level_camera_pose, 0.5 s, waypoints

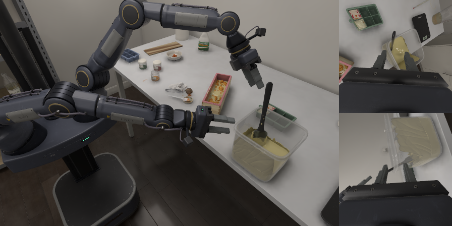R 187 493 483, 98 17 -2, -17 98 2, 40. L 288 394 587, 49 81 -33, 10 -43 -90, 47. Camera 654, -2 66 75, 100 3 0
R547623371598517498483598502040 L572599397549581467510457410047

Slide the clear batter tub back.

R529620369598517498483598502045 L561603387546587480544459421043
